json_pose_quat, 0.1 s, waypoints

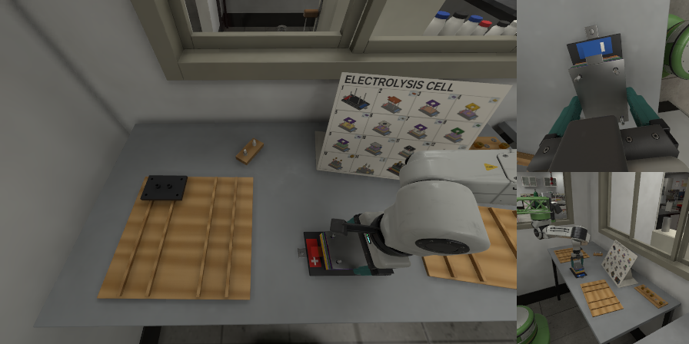R 581 -31 79, -1 -1 -100, -100 -4 1, 84. Base. Camera 511 197 528, 52 2 -85, 3 -100 0
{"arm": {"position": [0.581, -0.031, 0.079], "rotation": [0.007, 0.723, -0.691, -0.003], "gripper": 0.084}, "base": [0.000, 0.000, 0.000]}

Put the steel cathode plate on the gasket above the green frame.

{"arm": {"position": [0.582, -0.030, 0.076], "gripper": 0.074}, "base": [0.000, -0.001, 0.000]}
